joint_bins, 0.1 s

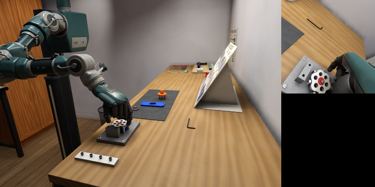R joints 16 60 -18 92 56 -55 11, 550 -401 51, -1 2 -100, 100 2 -1, 40, tips 15 9 125, 15 84 125, 6 44 74, -10 40 64, -22 39 57. Torso joints 710. Base. Camera 832 -896 318, -35 89 -30, 94 35 -6

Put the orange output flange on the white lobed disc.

130 130 129 130 130 125 129 105 128 128 128 128 128 128 128 128 128 128 128 128 128 128 129 128 128 128 128
